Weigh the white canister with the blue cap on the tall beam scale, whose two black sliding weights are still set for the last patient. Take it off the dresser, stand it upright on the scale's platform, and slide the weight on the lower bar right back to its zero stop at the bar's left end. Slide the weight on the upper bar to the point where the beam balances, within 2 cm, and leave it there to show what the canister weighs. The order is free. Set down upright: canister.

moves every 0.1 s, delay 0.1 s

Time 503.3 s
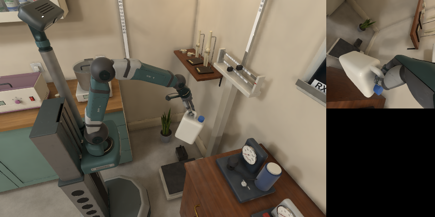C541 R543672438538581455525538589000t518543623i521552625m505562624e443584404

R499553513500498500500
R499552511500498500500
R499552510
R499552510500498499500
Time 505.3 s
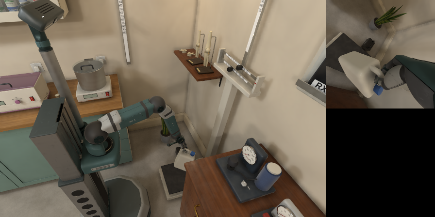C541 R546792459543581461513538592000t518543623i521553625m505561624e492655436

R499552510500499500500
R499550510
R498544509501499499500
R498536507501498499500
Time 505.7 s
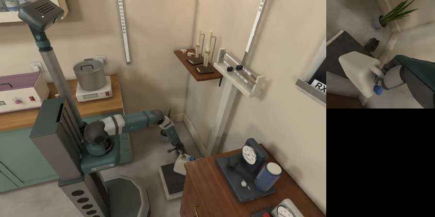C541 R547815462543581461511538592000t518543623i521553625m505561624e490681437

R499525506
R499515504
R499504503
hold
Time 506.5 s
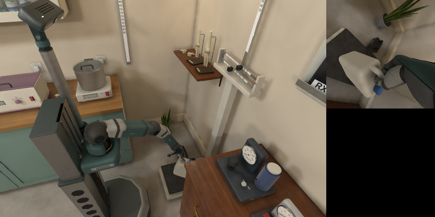C541 R547830465545581462510537592000t518543623i521553625m505561624e485699435

R499499501e502498502
R499507501e502507502
R499516500e501516501
R500519500e500520500
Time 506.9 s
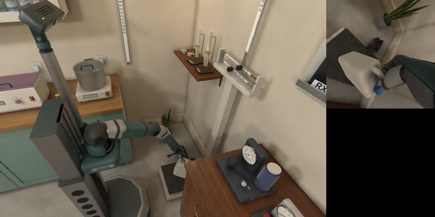C541 R547832465545581462510537592000t518543623i521553625m505561624e485702435

R499518501e500519501
R500515501e502515502
R499511501e505508504
R499503501e506500504
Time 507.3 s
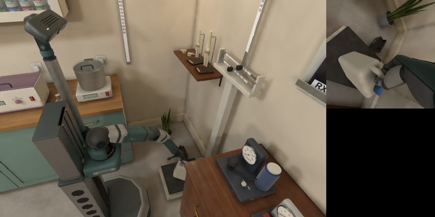C541 R547843465545581462510537592000t518543623i521553625m505561624e484712434

hold
hold
R499494500
hold
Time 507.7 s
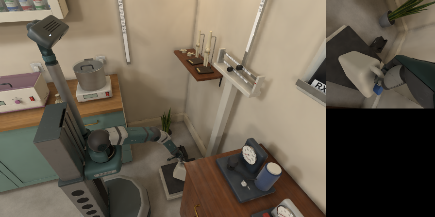C541 R547845465545581462510537592000t518543623i521553625m505561624e485714435

R500495500
R500499501
R500505501
R499509500
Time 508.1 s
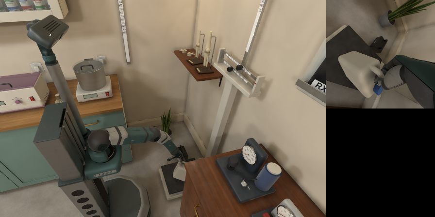C541 R547845465545581462510537592000t518543623i521553625m505561624e485715435

R498511500
R495509502500499500500
R490506503
R485506502500498500500
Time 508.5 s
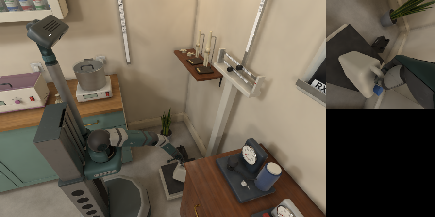C541 R546851465545581462510537592000t518543623i521552625m505561623e481722433

R481506501i498478489m499494498
R481506500499497501500
R483506500
R483505501499498501500
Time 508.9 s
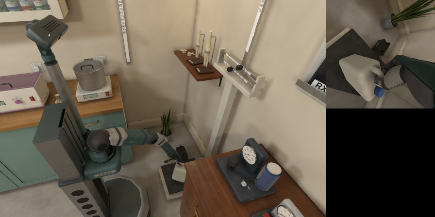C541 R540852466546581464507537593000t518543623i521552625m504559622e481720435

R483505501499498500500
R484504501499497500500
R485503502i497476488
R489501502
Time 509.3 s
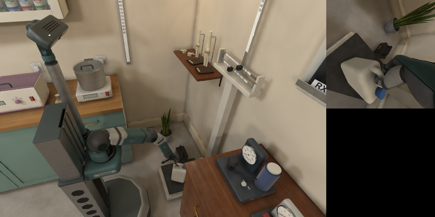C541 R534854467548581465505537593000t519543623i522553625m504559622e480719437

hold
hold
R496501498
R494502494
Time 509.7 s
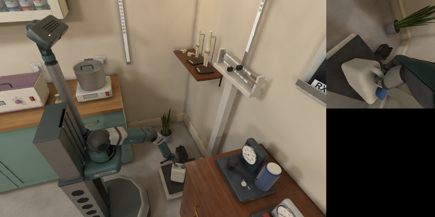C541 R531855467548581466504537593000t519543623i522553625m504559623e480719438

R493503491499501501500
R494503491
R496502494500501501500
hold
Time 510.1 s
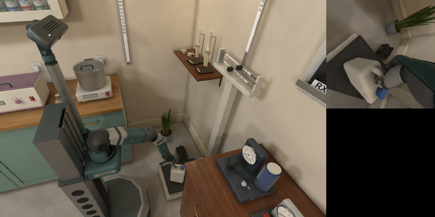C541 R530855464548581465505537593000t519543623i521553625m504559622e481718438

Rt500530484i497476487m501496499
R499501500499500501500
R501506499t499523489i498482491m500497499
R500506499t500508497i499494498m500499500
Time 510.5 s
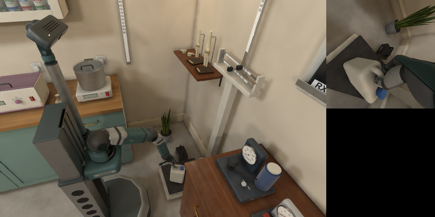C541 R529855463547581465505537593000t519543623i521552625m505559623e481718438

R499503498t501499500i500502500m499501500
R499501499t501497500i501504500m499503500
R498499500t500495500i501506500m499505500
Rt498485500i500514500m500514501
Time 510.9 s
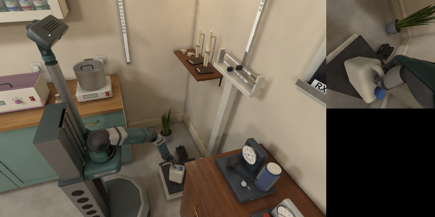C541 R529856464547581465505537593002t519540623i521554625m504561623e480719437

Rt496483501m500510502
R498501498t496486501m501504502
Rt497495501i500507501m500497501
R498500499500499500500t499495500i500512501m500502500
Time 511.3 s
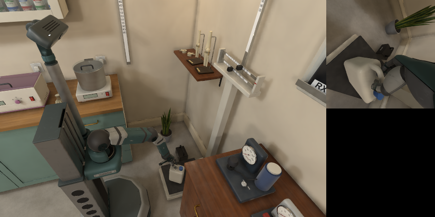C541 R529855464547581465505537593028t516525624i521564624m504571625e481718438

R495495501t500487500i500525501m500514500
R493489504500498500500i500527500
R490481507500497500500i500523499
R488474507499497501500i500506499
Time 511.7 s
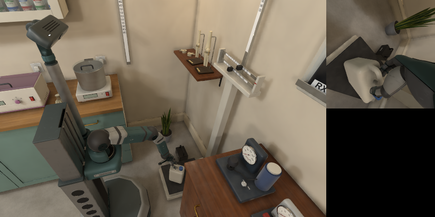C541 R528853465548581466504537593053t515514625i521584625m504580625e481715439

R492463505500498501500i500495500
R498455503501500500500i500491501
R504449502504504499500i500493501
R508446501506507498500
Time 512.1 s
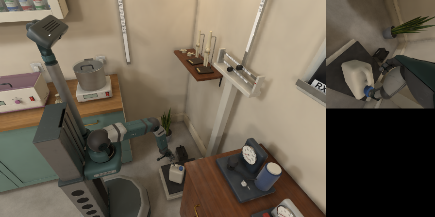C541 R524839467549581468501537593060t515510624i521587625m504584625e484698445

R511445500508509497500
R512445500509509496500
R513445500509510496500
R514446499509510497500
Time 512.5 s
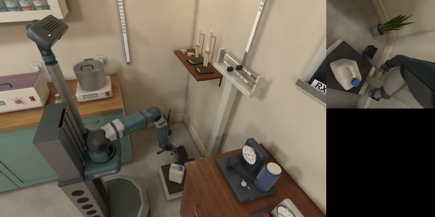C541 R528815468549582471513526596059t515510624i521583625m504584625e487677445

R514446500510510497500
R513446500510509496500
R513445500510509496500
R513445500510509497500
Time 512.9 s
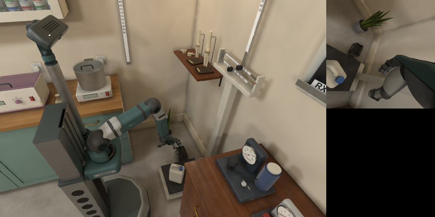C541 R533793469549584476527511596059t516510624i521583625m504584625e486658441

R513446500510508497500
R512446500510508497500
R512446500511508497500
R512446500511508497500
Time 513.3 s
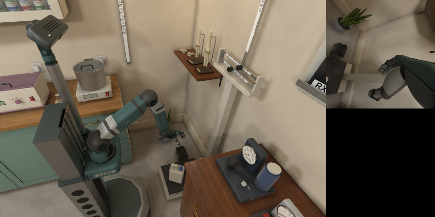C541 R538769469550585483539495592059t516510624i521583625m504584625e481640436

R513446500511507496500
R513446500511507496500
R512446500511507497500
R512446500511506497500
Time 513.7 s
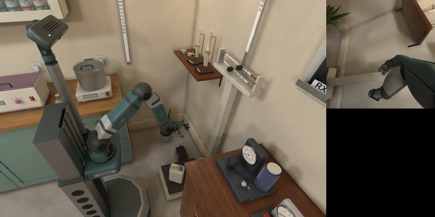C541 R543746470553584492548478585059t516510624i521583625m504584625e474626429

R512446501512506497500
R512446501512506497500
R512446500512506497500
R512446500512505497500
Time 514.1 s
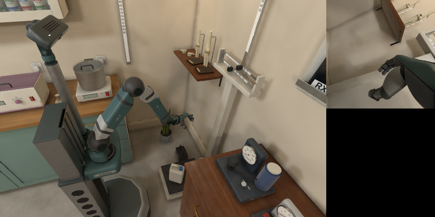C541 R548723471556583501554462575059t516510624i521583625m504584625e465614422

R512446500512505497500
R512446501512505497500
R512446501512504496500
R512446500512504496500
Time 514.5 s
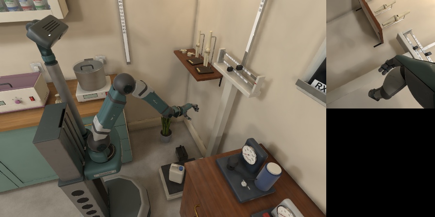C541 R553700472560579511558448563059t516510624i521583625m504584625e456607416

R511447500512504497500
R512446500512503497500
R513446501512503496500
R515448503512503497500
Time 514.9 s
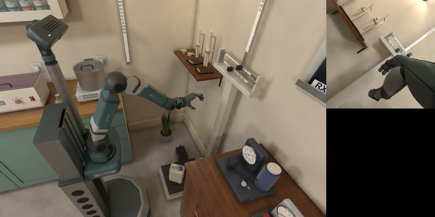C541 R558677472564574521558435549059t516510624i521583625m504584625e449602411

R519449504512502497500
R522450506511502497500
R527454508509502497500
R531458510508501498500
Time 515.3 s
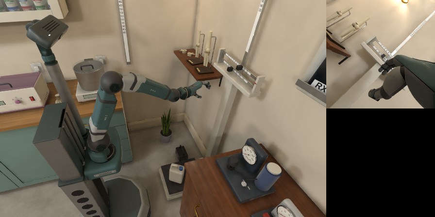C541 R566655474568566531557426535059t516510624i521583625m504584625e446601409

R532466511506501498500
R530475511
R523485509
R515492507501500499500
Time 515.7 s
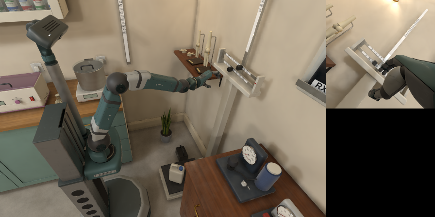C541 R579640479570562535556422528059t516510624i521583625m504584625e452604412

R508496503
R504498501
hold
hold
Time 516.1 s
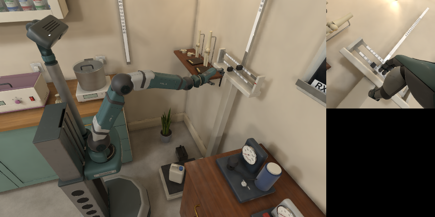C541 R583638481570562535555421528059t516510624i521583625m504584625e456606413

hold
R506500503
R514500507
R523501511
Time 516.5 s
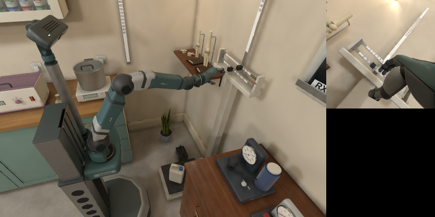C541 R585638482571562535555421528059t516510624i521583625m504584625e457606414

R528501512
R528501511
R524500509
R517499509
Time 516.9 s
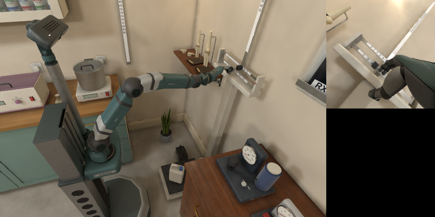C541 R596638487570562535555421528059t516510624i521583625m504584625e466613418

R510499511
R503500514500498500500
R497499518500498500500
R493498525500496500500
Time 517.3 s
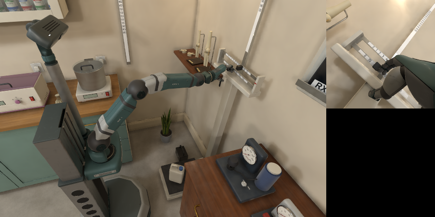C541 R600638492570562536555422528058t516510624i521583625m504584625e471618421

R491498532500496499500
R490498535500495499500
R490498532500495500500
R492498525
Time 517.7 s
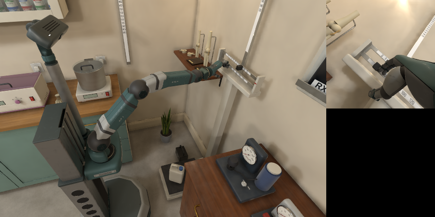C541 R596637505568562540553421532058t516510624i521583625m504584625e471621426

R495499518500497500500i501500500
R496499514
R496500511
R498500507501499500500
